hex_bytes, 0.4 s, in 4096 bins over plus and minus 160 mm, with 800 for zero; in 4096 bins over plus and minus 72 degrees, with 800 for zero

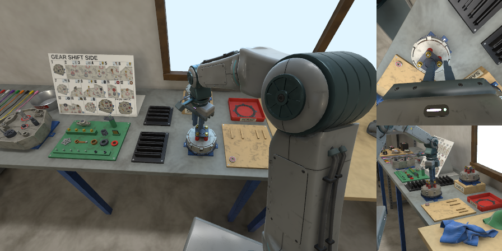R 39 499 481, 0 100 1, -70 -1 71, 21. Base. Head 21 46. Camera 616, 0 72 69, 100 0 0

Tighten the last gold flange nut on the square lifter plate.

8018047FF801801664FFF800800800800800
